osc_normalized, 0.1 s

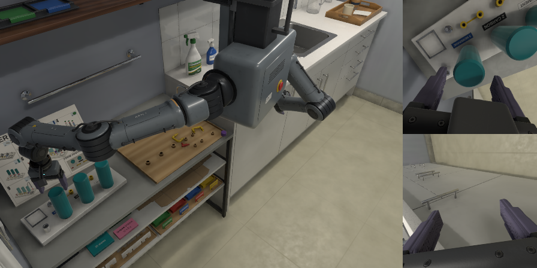R 19 -593 66, -4 -71 -70, -2 70 -71, 94. L 501 588 199, 4 -4 -100, -73 -69 0, 74. Base. Camera -387 925 1118, 41 -64 -65, -84 -54 0

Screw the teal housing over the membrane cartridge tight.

[0.000, 0.000, 0.000, 0.000, 0.000, 0.000, -1.00, -0.004, -0.003, -0.051, 0.008, 0.004, 0.013, -0.58, 0.000, 0.000, 0.000]
